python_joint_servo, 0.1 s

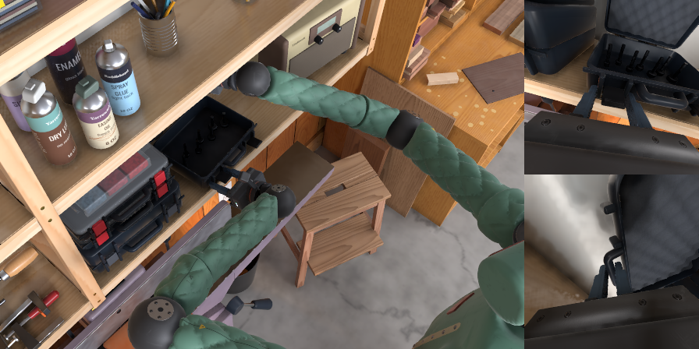R joints 67 26 -46 90 -152 43 -56, 1053 -63 1379, 90 41 -11, -12 0 -99, 14. L joints 96 25 -113 112 -164 84 110, 852 0 1123, 93 9 -34, 10 -100 0, 50. Torso joints 796. Camera 217 595 2494, 34 -42 -84, -75 -66 2
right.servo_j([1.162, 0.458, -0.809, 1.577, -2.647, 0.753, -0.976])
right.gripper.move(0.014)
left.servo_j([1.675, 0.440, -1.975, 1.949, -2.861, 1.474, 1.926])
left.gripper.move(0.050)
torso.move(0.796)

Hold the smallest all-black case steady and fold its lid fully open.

right.servo_j([1.167, 0.439, -0.811, 1.528, -2.672, 0.692, -0.999])
right.gripper.move(0.000)
left.servo_j([1.675, 0.441, -1.974, 1.953, -2.861, 1.478, 1.927])
left.gripper.move(0.040)
